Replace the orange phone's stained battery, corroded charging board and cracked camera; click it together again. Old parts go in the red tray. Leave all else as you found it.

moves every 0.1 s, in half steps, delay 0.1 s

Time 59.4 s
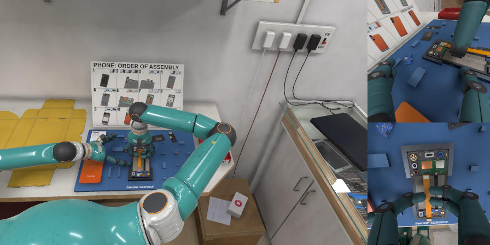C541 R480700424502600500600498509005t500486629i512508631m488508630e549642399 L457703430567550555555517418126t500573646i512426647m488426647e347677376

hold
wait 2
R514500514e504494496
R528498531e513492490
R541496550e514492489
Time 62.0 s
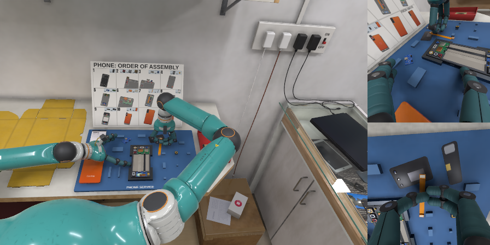C541 R502708450501600500600499509000t500493629i512504631m488504630e553645397 L457703430567550555555517418126t500573646i512426647m488426647e347676375

hold
Rm500498499
R501502501 L501500501500500500500
hold
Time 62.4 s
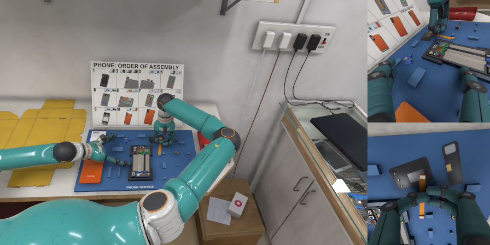C541 R502708450501600500600499509000t500494629i512504630m488504630e553645397 L457703430567550555555516418126t500573646i512426647m488426647e347676375

Lt500501500
Lt500502500
Lt500502499
L503502500t500502499
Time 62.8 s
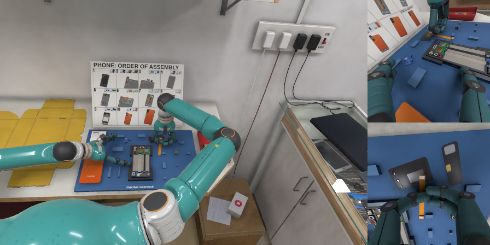C541 R502708451501600500600499509000t500494629i512503630m488503630e553645397 L457703431567550555555517418126t500573646i512426647m488426647e347676375

R497504500 L506506500501498501500t500503499
R496508499 L507508501503496503500t500503499
R496508499500500500500t500497500i500502500m500503500 L507510501
Rt500491501i500509501m500510501 L508510500501496501500t500503498
Rt500487502i500513501m500514500
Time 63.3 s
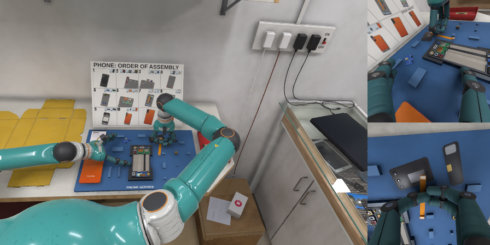C541 R502708451502600501600498509000t500494628i512505629m488504630e553645397 L457703431566550556555517419126t500574646i512426647m488426647e347676375

Rt500487503i500514502m500512501 Lt500504498
Rt500493501i500513503
Ri500512503m500503500
Ri500503501
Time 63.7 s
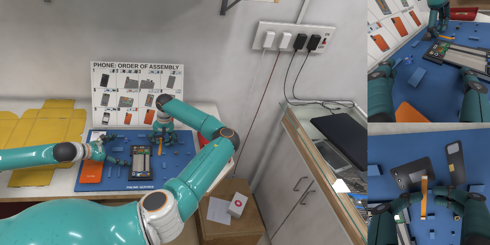C541 R501709450502600500600498509020t500481630i512517630m488517631e553646397 L457703431566550556556517419126t500574646i512426647m488426647e347677375

Ri500499500
Ri500497500 Lt500504498
Lt500505498
R503494500
R503488500
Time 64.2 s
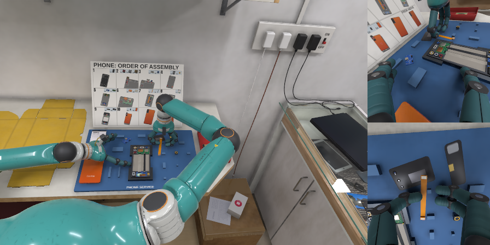C541 R501709450502600500600498509022t500480630i512519631m488518630e553645397 L457703431566550556556517419126t500574645i512426647m488426647e347677375

R501484501 L508510500
R501482501
R501478501
R503476500
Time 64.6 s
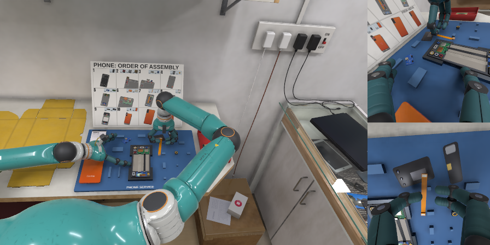C541 R501706450502600500600498509022t500480630i512519631m488518630e553644397 L457703431566550556556517419126t500575645i512426647m488426647e347677375

R503486500
hold
hold
hold
hold
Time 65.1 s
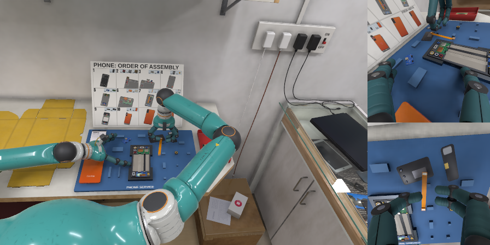C541 R501703450502600500600498509022t500480630i512519631m488518630e553643397 L457703431566550556556517419126t500575645i512426647m488426647e347677375

R494486494t500505500i500495500m500496500
R486472483
R468478462500502500500t500500499i500499499m500499500 Lt500505499
R449494443t500502498i500498498m500498499
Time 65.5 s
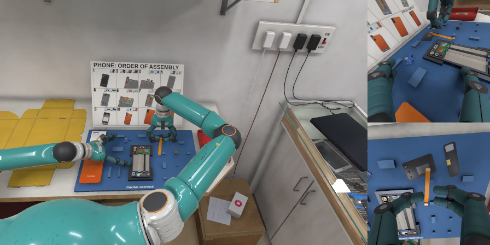C541 R499699447502600500600498509014t500484630i512515631m488515630e553642397 L457703431566550556556517419126t500575645i512426647m488426647e347677375

R444502435500502500500t500499500i500499500m500499500 Lt500505498
R448504439499504501500t500502499i500497499m500497499
R461508455t500504498i500495499m500496499e490498507
R473510470t500501501i500500501m500500501e491496506 Lt500505497
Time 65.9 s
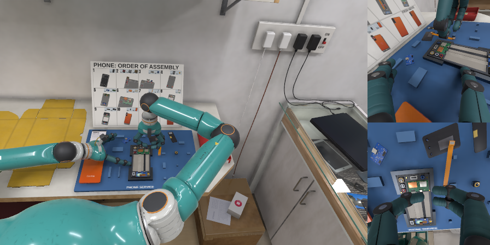C541 R487699434502600500600498507012t500484629i512513630m488514630e551642398 L457703431566550556556517419126t500575646i512426647m488426647e347677375

R487508484t500501500i500499500m500499500
R497504494t500499502i500502501m500502501
hold
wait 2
R503514500
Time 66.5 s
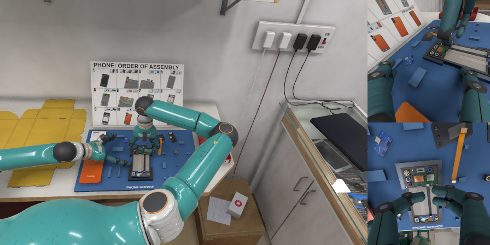C541 R484700431501600500600499507012t500485630i512513630m488514630e550641398 L457703431566550556556517419126t500575646i512426647m488426647e347677375

R503526500
R503526500
R501522499500498500500
R503518497 Lt500505497
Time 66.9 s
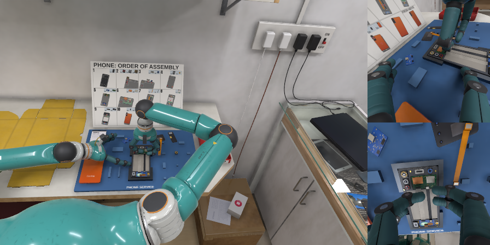C541 R484705431501600500600499507012t500485630i512514630m488514631e550644399 L457703431566550556556517419126t500575645i512426647m488426647e347677375

R503512500500500500500
hold
hold
Rt500505500i500497501m500496500
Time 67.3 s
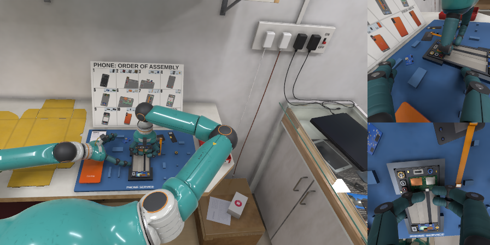C541 R484707431502600500600498507012t500485630i512513630m488514631e550644399 L457703431566550556556517419126t500575645i512426647m488426647e347677375

Rt500506500i500496501m500495500 Lt500505499
Ri500496501m500495500
Rt500500499i500495500m500495500
Ri500495500m500495500
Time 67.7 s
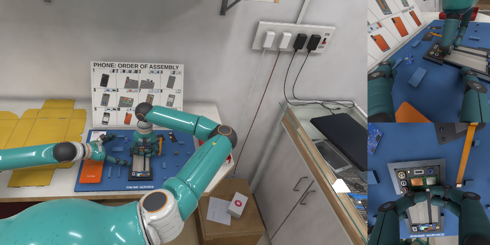C541 R484707431502600500600498507003t500489630i512509631m488509631e550644399 L457703431566549556556517419126t500575646i512426647m488426647e347677375

R504502501t500500499i500499499m500500499
Rt500503499i500499499m500500499
R501500501t500506497i500498498m500498498
R501498501t500507496i500496497m500496498
R503496500
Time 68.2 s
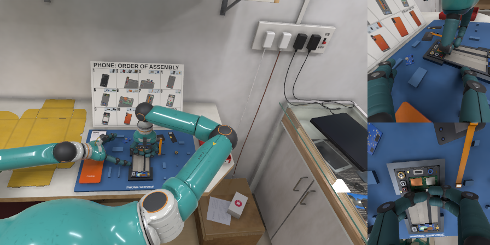C541 R484707431502600500600498507001t500489630i512508631m488507630e550644399 L457703431566550556556517419126t500575646i512426647m488426647e347677375

R503496500t500505497i500495497
R504498501t500501499i500498499m500501500
Rt500499500i500501500m500503501
Rt500497500i500502500m500505501 Lt500505497
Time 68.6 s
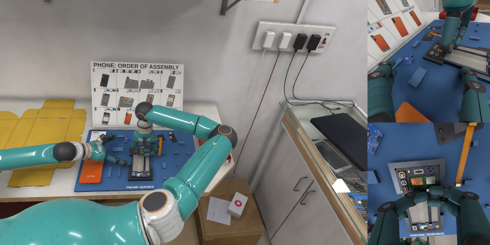C541 R484706431502600500600498507000t500489629i512508631m488504628e550644399 L457703431566550556556517419126t500575646i512426647m488426647e347677375

Rt500496500i500504500m500505501
Rt500495500i500506500m500507501
Rm500506501
Rm500505501
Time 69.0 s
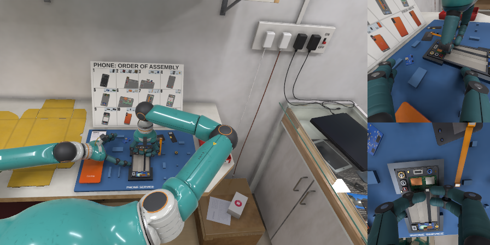C541 R484706431502600500600498507008t500486629i512512631m488510629e551644399 L457703431566550556556517419126t500575645i512426647m488426647e347677375

hold
hold
R501498499
R501490496 Lt500505499
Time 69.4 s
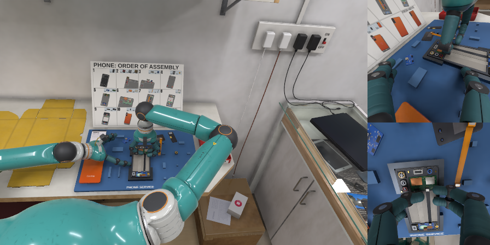C541 R484706431502600500600498507014t500484629i512515631m488514630e551644399 L457703431566550556556517419126t500575645i512426647m488426647e347677375

R501482490
R506486475500498500500 Lt500504499
R507494459500496500500 Lt500504498
R506500458500496500500
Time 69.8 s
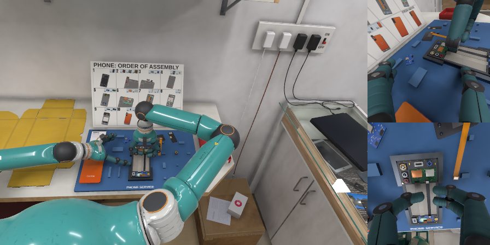C541 R485703425502600500600498509014t500484629i512515631m488515630e553642397 L457703431566550556556517419126t500575646i512426647m488426647e347677375

R506500466499496499500
R504500482
Lt500505497
hold
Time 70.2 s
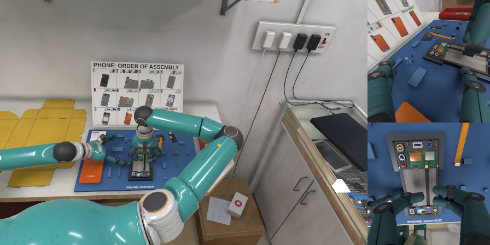C541 R485703421502600500599498510014t500484629i512515631m488515630e554642396 L457703431566550556556517419126t500575646i512426647m488426647e347677375

hold
hold
R501512501
R501522501501502501500
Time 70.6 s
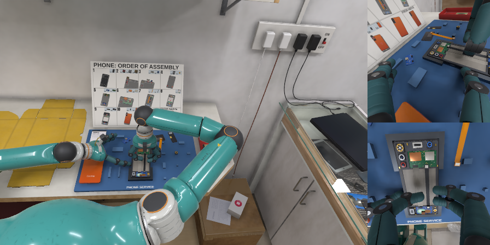C541 R485703421502600500599498510014t500484629i512515631m488515630e554642396 L457703431566550556556517419126t500575645i512426647m488426647e347677375

R503522500
R504514501
R501512501
R501510501 Lt500504499
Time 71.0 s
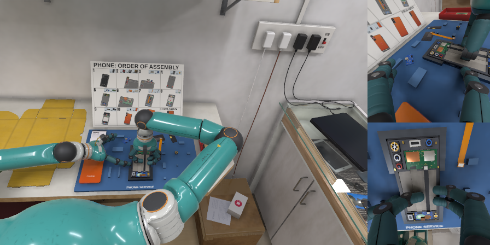C541 R485707421502600501600498509014t500484629i512515630m488514630e554644396 L457703431566550556556517419126t500575645i512426647m488426647e347677375

R503508500
Rm500501501 Lt500503499
hold
Rt500505500i500497501m500497501
Ri500496501
Rt500505500m500496501
